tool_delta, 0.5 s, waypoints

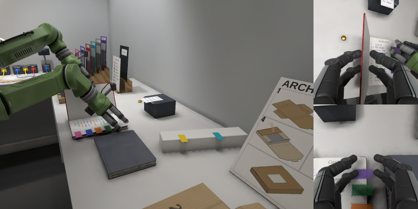R -137 338 709, 57 76 31, 47 1 -88, 33, tips 18 -25 146, 18 25 147, -18 25 147, -18 -24 145. L -295 241 845, 53 84 2, 47 -28 -84, 15, tips 18 15 147, 18 -15 146, -18 -15 146, -18 15 146. Base. Camera 379, 1 35 94, 100 -2 0

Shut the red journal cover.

R529506465499499499485t500509498i500488497m500488497r500510498 L501500501500500500501t500500500i500501500m500500500r500500500 B500500500
